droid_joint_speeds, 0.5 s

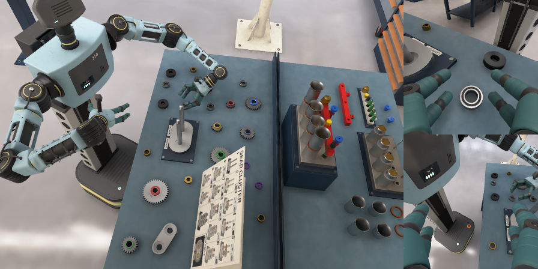R joints 78 65 -55 112 146 -91 28, 329 -135 1205, -42 70 -57, 86 52 0, 112, tips 19 -66 131, 19 66 131, -19 66 131, -19 -66 131. L joints 53 52 -66 62 126 -103 -27, 416 261 916, -48 -72 -50, -83 56 0, 54, tips 19 35 131, 19 -35 131, -19 -35 131, -19 35 131. Torso joints 733. Base. Camera 947 -588 2113, -25 49 -83, 87 49 3

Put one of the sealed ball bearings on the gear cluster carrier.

[0.00, 0.00, 0.00, 0.00, 0.00, 0.00, 0.00, 0.00, 0.000, 0.000, 0.000, 0.000, 0.000, 0.000, 0.000, 0.000, 0.000, 0.000, 0.000, 0.000, -0.07, -0.04, -0.01, -0.02, -0.04, 0.07, -0.05, 0.80, 0.000, -0.035, 0.000, 0.000, 0.034, 0.000, 0.000, 0.034, 0.000, 0.000, -0.034, 0.000, 0.000, 0.000, 0.000, 0.000]
